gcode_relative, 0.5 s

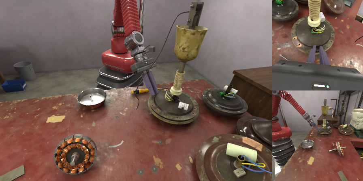R 474 533 75, 20 58 -79, 95 -33 0, 17. Camera 1030 728 479, -73 -39 -57, -50 87 4

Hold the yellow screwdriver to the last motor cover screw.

G91 G1 X-4.3 Y-11.0 Z26.5 A0.7 B0.0 C4.3 S39.9
